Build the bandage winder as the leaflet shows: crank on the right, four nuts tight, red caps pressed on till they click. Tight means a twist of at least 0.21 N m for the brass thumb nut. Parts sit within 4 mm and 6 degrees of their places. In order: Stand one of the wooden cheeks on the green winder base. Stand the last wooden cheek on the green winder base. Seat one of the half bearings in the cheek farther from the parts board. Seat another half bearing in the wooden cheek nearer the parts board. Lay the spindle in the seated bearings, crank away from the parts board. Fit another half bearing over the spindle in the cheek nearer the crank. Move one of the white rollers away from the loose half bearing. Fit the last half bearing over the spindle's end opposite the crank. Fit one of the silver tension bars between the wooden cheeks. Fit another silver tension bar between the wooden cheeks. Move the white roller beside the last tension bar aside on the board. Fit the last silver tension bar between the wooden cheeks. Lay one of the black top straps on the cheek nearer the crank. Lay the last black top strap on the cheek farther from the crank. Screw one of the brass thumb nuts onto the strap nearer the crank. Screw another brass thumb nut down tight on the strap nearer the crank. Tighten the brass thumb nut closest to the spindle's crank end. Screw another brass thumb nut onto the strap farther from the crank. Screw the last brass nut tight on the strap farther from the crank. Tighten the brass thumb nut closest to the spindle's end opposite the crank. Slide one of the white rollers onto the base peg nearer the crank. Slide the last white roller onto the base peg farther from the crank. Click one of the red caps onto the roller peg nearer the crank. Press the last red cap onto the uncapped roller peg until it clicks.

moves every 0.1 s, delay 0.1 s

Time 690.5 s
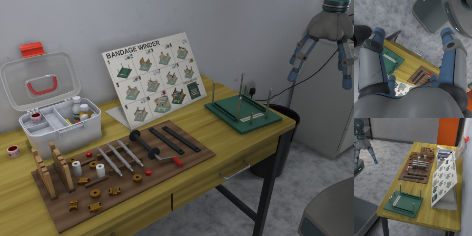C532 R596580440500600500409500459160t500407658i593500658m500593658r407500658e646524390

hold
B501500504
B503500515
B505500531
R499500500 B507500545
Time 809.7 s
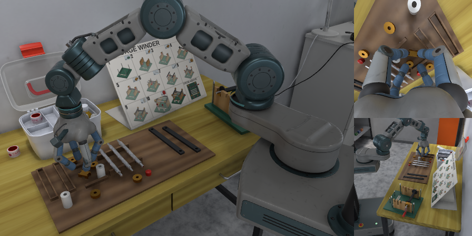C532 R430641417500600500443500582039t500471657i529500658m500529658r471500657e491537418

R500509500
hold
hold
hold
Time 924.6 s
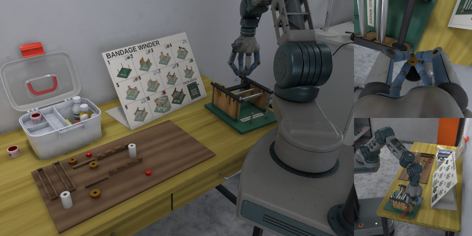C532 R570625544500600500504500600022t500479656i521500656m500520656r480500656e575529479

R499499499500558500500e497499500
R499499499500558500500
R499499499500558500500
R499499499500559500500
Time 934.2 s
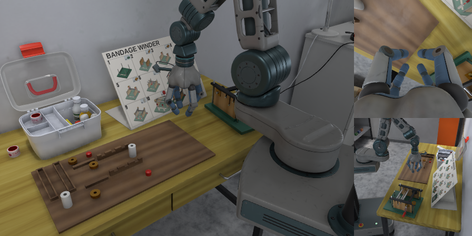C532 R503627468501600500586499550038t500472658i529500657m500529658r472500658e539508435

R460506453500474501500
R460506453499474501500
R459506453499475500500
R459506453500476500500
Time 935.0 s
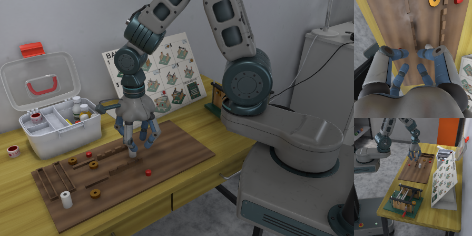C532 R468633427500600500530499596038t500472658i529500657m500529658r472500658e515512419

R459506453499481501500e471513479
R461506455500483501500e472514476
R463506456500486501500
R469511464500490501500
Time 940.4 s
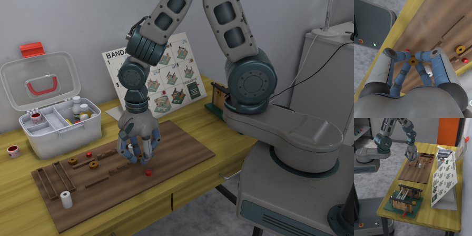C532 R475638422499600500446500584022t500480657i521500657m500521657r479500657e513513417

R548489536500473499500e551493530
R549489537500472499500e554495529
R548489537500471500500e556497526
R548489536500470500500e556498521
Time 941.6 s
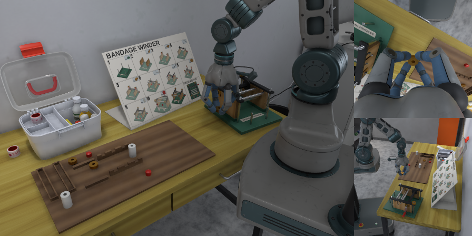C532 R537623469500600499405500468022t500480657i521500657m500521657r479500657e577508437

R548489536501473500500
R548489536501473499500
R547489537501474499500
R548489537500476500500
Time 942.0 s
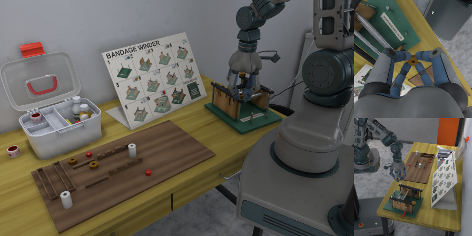C532 R558619484500600500425500434022t500480657i521500657m500521657r479500657e588508437

R549489537500478500500
R547490535501480499500
R544491534501483499500i494501497r506501497
R538497530501487500500
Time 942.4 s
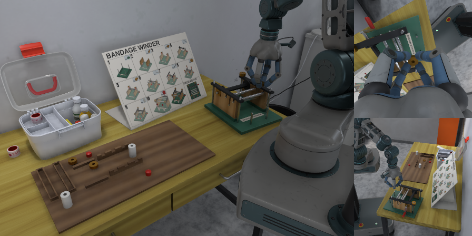C532 R579614500500600500449499414022t500480657i521500657m500521657r479500657e595510441

R530509523501491500500
R519517514501495499500
R508518507t500505498i494501497m500492497r507501497
R502513502i493501497r508501497
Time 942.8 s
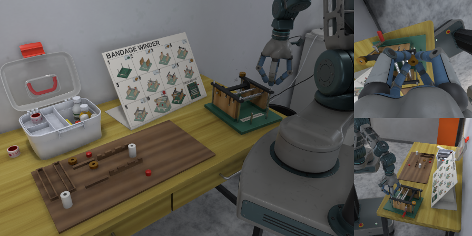C532 R590618508500600500460500408022t500480657i520500656m500521657r479500657e599513448

R500506500500500500500i493501497r508501497
Ri493501497r508501497
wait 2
Ri494501498r507501497
hold
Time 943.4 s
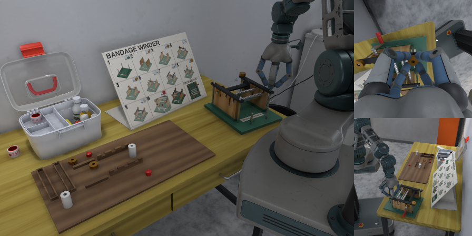C532 R591621508500600500460500408022t500480657i520500656m500521657r480500657e599514450

hold
hold
Rt500504499i494501497m499493497r506501497
Ri495501497r506501497
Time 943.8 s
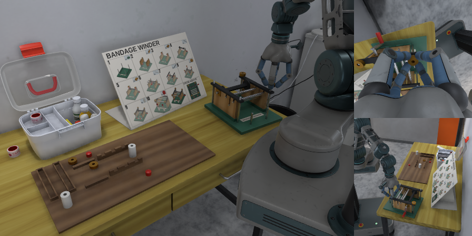C532 R591621508500600500460500408022t500480657i520500657m500521657r480500657e598514450

R499502499i495501497m499494497r505501497
R499503499501500500500t500503498i496501498r505501498
Ri496501498m499495497r504501498
Ri496501499
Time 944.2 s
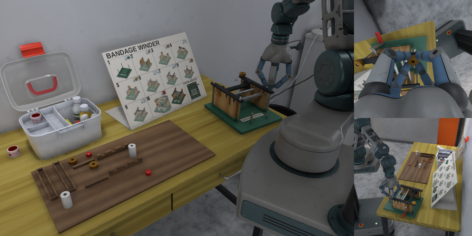C532 R590622508500600500460500408022t500480657i521500656m500521657r479500657e598514450

Rt500505498i494501497m499493497r507501497
Rt500507498i491501496m499489496r510501496
Rt500507497i489501495m499488495r511501495
Ri490501495m499489495r510501495
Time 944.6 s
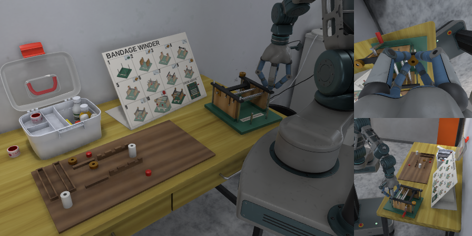C532 R590622508500600501460500408021t500480657i520500656m500521657r480500657e598514450

Rt500506497i492501496m499490496r509501496
Rt500505498i493501497m499491496r508501497
Ri493501497m499491496r508501497
Ri493501497m499491496r508501497
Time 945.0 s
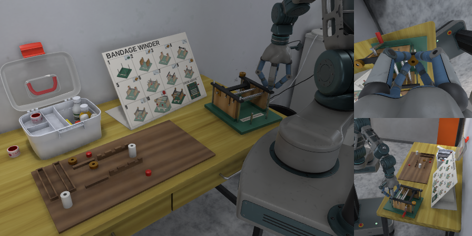C532 R590622508500600500460500408021t500480657i520500656m500521657r480500657e598514450

R500502500499500500500i493501497m499492496r508501496
R500504500i494501497r507501496
R500504500t500505498i494501498m499492497r507501497
R500503500i494501498m499492497r507501497
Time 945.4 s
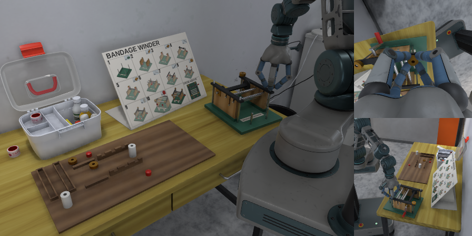C532 R590622508500600500460500408021t500480657i520500656m500521657r480500657e598515451

Ri493501497r507501497
Ri493501497m499492496r507501497
hold
Ri494501497m499492496r507501497
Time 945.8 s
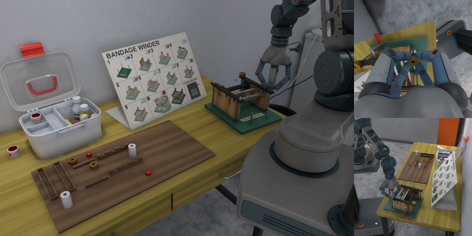C532 R590623508500600500460500408022t500480657i520500656m500521657r479500657e598515451

hold
R500501500
R500503499
R500503499
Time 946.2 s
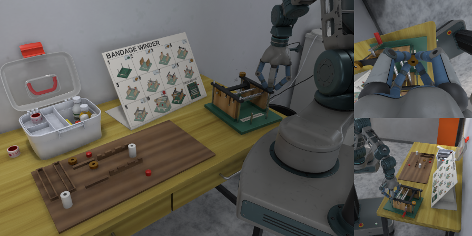C532 R590623508500600500460500408021t500480657i520500656m500521657r479500657e598515451

R499502500500509500500
R499501499500530500500e501501501
R499501499500548500500
R500501499500555500500i493501497m499492497r507501497
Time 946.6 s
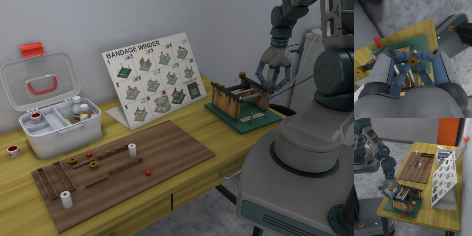C532 R590624508500600500443500418021t500480657i521500656m500521657r480500657e598515452

R499501499499556500500
R499501499499556500500
R499501500500556500500
R499501500500556500500
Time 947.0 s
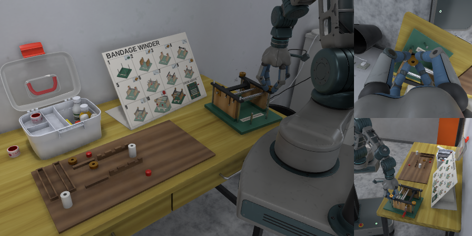C532 R590624508500600500401500486021t500480657i520500656m500521657r479500657e597514452

R499501500500555500500e498500501
R499501500500555500500
R499501500500556500500
R499501500500556501500
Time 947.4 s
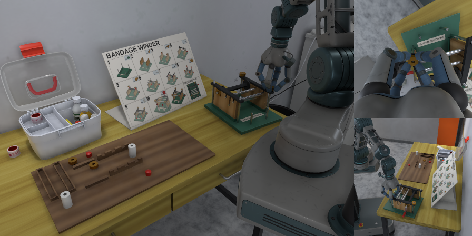C532 R590624508500600500423500564021t500480657i520500656m500521657r480500657e596513452

R499501500500556501500
R499501500500556500500i494501498m499492497r507501497
R499501500500556500500
R500501500500555500500
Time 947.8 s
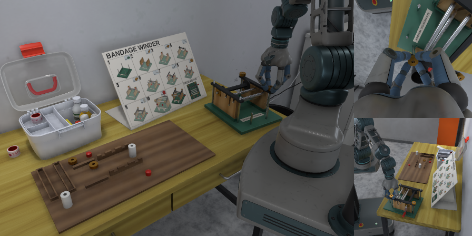C532 R590624508500600500496499600021t500480657i520500656m500521657r479500657e593512453

R500501500500555500500e497500502
R500501500500556500500i494501497m499493497r507501497
R500501500500556501500
R500501500500556500500i495501498m499493497r506501498
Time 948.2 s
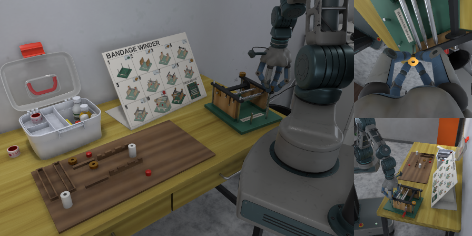C532 R590624508500600501571499571022t500480657i520500656m500521657r479500657e591512453

R500500500500556500500
R500500500500556500500
R500501500500556500500
R500501500500556500500t500504498i495501497m499493497r506501497
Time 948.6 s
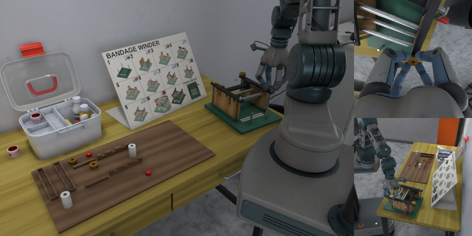C532 R590624508500600500600500495022t500480657i521500656m500521657r479500657e588511454

R500501500500556500500i495501497m499494497r506501497e495500501
R500501500500555500500i495501498m499494497r506501497
R500500500500547500500t500505498i493501497m499492496r507501497
R499500500500526499500t500507497i491501496m499490495r509501496
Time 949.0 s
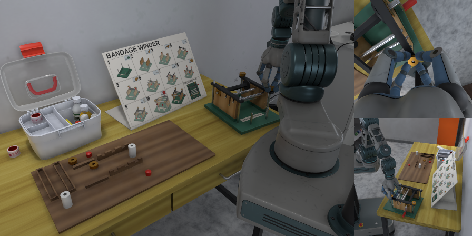C532 R590625508500600500564500423022t500480657i521500656m500521657r480500657e585511455

Ri491501496m499490495r509501496
Ri491501496m499490495r509501496
R500500499500500500500i491501496m499490496r509501496
hold
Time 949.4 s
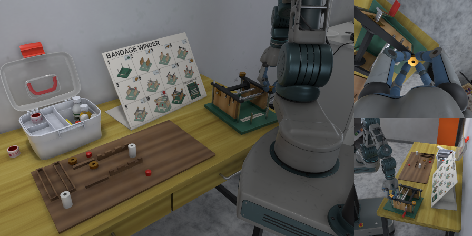C532 R590625508501600500544500410021t500480657i520500656m500521657r480500657e583511455

hold
Rt500504499i495501498m499494498r505501498
R500499500500496500500t500501500i499500500m500499500r501500500
R500499500500476500500t500498500i502500500m500502500r498500500
R500499500500454500500t500496500i504500500m500504500r496500500
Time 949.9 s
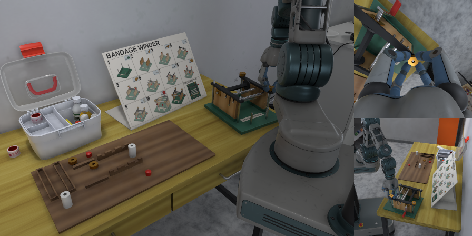C532 R590624508501600500550500413023t500480657i521500656m500521657r479500657e583511455

R500500500500443500500t500496499i504500499m500504499r496500499
R500500500500441500500i503500500r497500500e511501498
R500500500500442500500t500497500i501500500m500502500r498500500
R500500500500442500500i501500501r498500501
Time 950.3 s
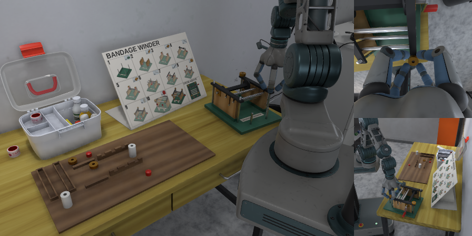C532 R590624508501600501598499479031t500475656i525500656m500525657r475500657e586511454

R500500500500441500500t500498501i502500501m500502501r498500501
R500500500500441500500
R500500500500442500500
R500500500499442500500r499500500
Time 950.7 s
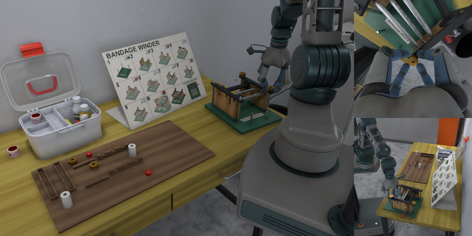C532 R590624508500600501579499561035t500473657i527500657m500527657r474500657e590511453

R500500500499442500500e510502500
R500500500500442500500
R501500500500442500500
R499500501500441500500
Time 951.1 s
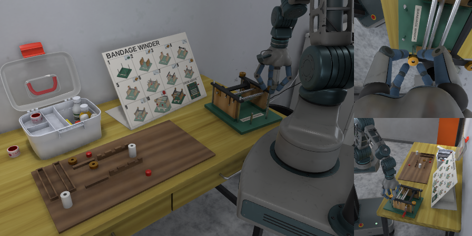C532 R590624508500600500505500600035t500473658i527500657m500527657r473500657e593512453

R499500500500441500500
R501500499500442500500
R500500500500442500500
R500500500500442500500
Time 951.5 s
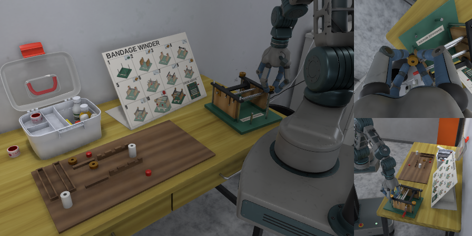C532 R590624508500600500434500575035t500473658i527500657m500527657r473500657e595513453

R500500500500442500500
R500500500500441500500e506504498
R500500500500441500500
R500500499500442500500
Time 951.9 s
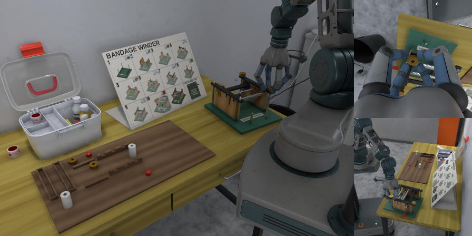C532 R590625508500600500401500487035t500473658i527500657m500527657r473500657e597514452

R499500500500442500500
R500500500500446500500
R501500500500466500500
R500500500500487500500
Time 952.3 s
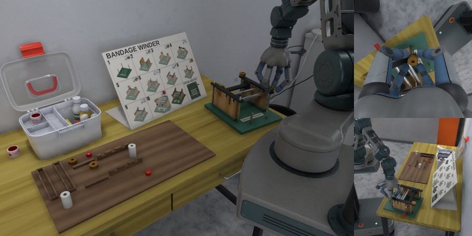C532 R590625508500600499441499420035t500473658i527500657m500527657r473500657e598515452

hold
hold
Rt500505500i496500500m500495500r505500500
hold
Rt500505500m500495500r505500500
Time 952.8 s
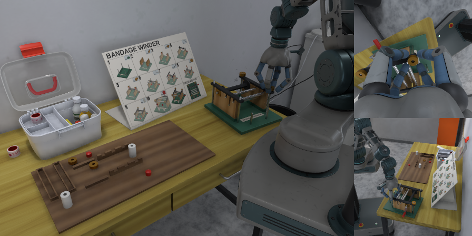C532 R590625508500600499445499417034t500474658i526500657m500527658r474500657e598515452

Rt500501500i500500501m500499500r501500500
Rt500503498i496500498m500495498r504500498
Rt500506497i492500496m500491496r509500496
R500500500500504500500t500504498i495500497m500495497r505500497
R500499500500524500500t500504498i495500498m500494497r506500497
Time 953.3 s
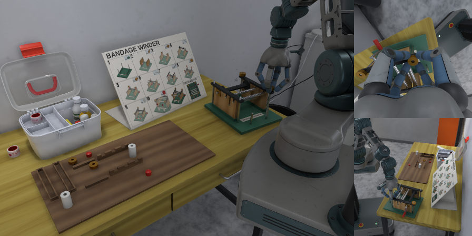C532 R590625508500600499445499417024t500478657i522500656m500522657r478500657e598515452

R500499500500546500500
R499499500500557500500t500505498i494500498m500493497r507500497e500499499
R500499499500559499500t500506498i493500497m500492496r508500497
R500499499500558500500i491500496m500491496r509500496
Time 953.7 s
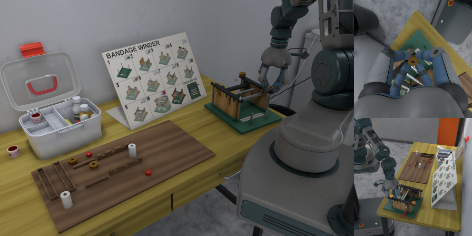C532 R590625508500600500409499460024t500478657i522500656m500521657r479500656e598515452

R499499500500558500500t500506497m500490496
R500499500500559500500
R500499500500559500500
R499499500500558500500
